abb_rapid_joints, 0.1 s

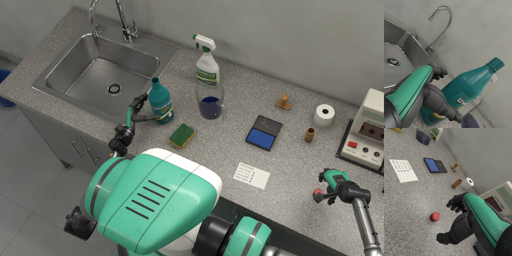R joints -6 101 -12 115 105 -33 -20, 416 -341 127, -1 0 -100, 82 57 -1, 71, tips 15 4 124, 21 90 126, 4 89 125, -12 90 122, -28 91 108. L joints -26 25 20 106 -38 7 152, 461 407 118, 84 -54 -7, -54 -84 -8, 96, tips 16 13 123, 21 -106 124, 4 -106 125, -12 -107 122, -27 -101 104. Torso joints 383. Camera -247 -284 1464, 43 31 -85, 47 -88 -8
T_ROB_R: MoveAbsJ [-5.6,101.1,-12.4,114.7,105.4,-32.8,-19.6], vmax, fine, tool0;
T_ROB_R: g_MoveTo 70.6;
T_ROB_R: Set_thumb [14.7,3.9,124.3];
T_ROB_R: Set_index [21.1,89.5,125.6];
T_ROB_R: Set_middle [3.6,89.5,125.4];
T_ROB_R: Set_ring [-12.2,89.5,122.0];
T_ROB_R: Set_little [-27.6,91.5,108.4];
T_ROB_L: MoveAbsJ [-25.7,24.8,20.1,106.4,-37.9,6.8,152.4], vmax, fine, tool0;
T_ROB_L: g_MoveTo 96.0;
T_ROB_L: Set_thumb [15.5,12.6,122.8];
T_ROB_L: Set_index [21.3,-106.2,124.0];
T_ROB_L: Set_middle [4.0,-106.3,125.3];
T_ROB_L: Set_ring [-12.3,-106.8,121.7];
T_ROB_L: Set_little [-27.4,-101.3,103.9];
Set_torso [383.0];

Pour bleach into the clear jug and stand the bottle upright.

T_ROB_R: g_MoveTo 70.4;
T_ROB_R: Set_thumb [14.8,4.0,124.3];
T_ROB_R: Set_middle [3.5,89.5,125.4];
T_ROB_R: Set_ring [-12.2,89.7,122.0];
T_ROB_R: Set_little [-27.6,91.7,108.4];
T_ROB_L: MoveAbsJ [-32.4,27.5,24.8,111.3,-35.1,6.7,154.8], vmax, fine, tool0;
T_ROB_L: Set_thumb [15.6,13.1,122.9];
T_ROB_L: Set_index [21.2,-106.2,124.3];
T_ROB_L: Set_middle [4.1,-106.1,125.7];
T_ROB_L: Set_little [-28.1,-104.5,101.8];
